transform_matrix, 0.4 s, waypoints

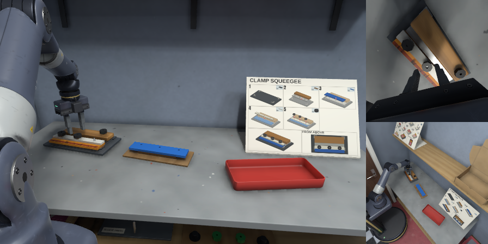R 633 185 79, 0 0 -100, 84 -55 0, 40. Base. Camera -174 -291 458, 92 7 -38, 8 -100 1
matrix: 0.548 0.836 -0.005 0.633 0.836 -0.548 -0.005 0.185 -0.007 -0.002 -1.000 0.079; gripper: 0.040
base: 0.000 0.000 0.000

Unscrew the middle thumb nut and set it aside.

matrix: 0.554 0.832 0.000 0.633 0.832 -0.554 -0.005 0.186 -0.004 0.003 -1.000 0.056; gripper: 0.036
